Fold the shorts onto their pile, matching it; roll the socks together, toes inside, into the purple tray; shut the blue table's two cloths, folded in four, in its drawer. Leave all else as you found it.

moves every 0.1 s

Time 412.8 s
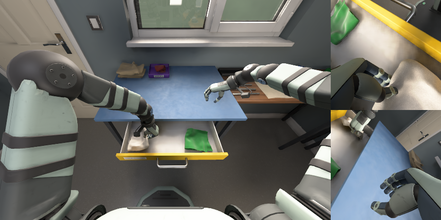C549 R563603357495600502406495533028t513519605i518560605m503559606r489560602e600538281 L479640321446584500416446500001t513472605i521459605m505458606r489461603e453530292 E500549

L514506499
L514506500500500501500
L514506500500500501500
L511505499
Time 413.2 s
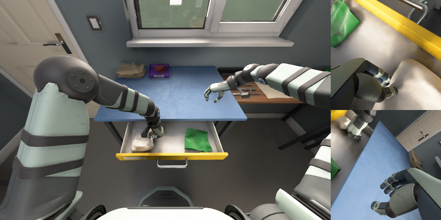C549 R563603357495600502406495533028t513519605i518560605m503559606r489560602e599538281 L485643321444583500417444500001t513472605i521459605m505458606r489461603e459532293 E500549

L508503499
hold
hold
L499500499
hold
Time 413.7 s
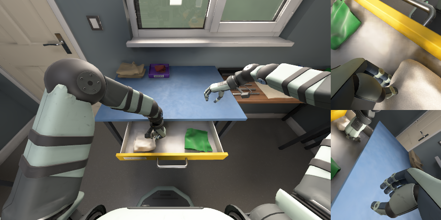C549 R563603357495600502406495533028t513519605i518560605m503559606r489560602e599538281 L487644321444583500417444500001t513472605i521459605m505458606r489461603e461533294 E500549

hold
hold
L499499499
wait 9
Lt502478492
hold
hold
hold
Lm499508496
hold
Lt502479493i496510496m500507497
